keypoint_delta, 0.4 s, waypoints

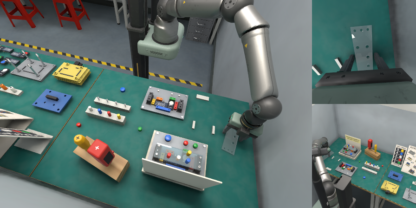R 364 606 254, -1 100 0, 88 0 -48, 62. Base. Camera 1440, 3 83 56, 100 -4 0

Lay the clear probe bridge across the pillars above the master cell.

R499499500519500491482500510 B500500500
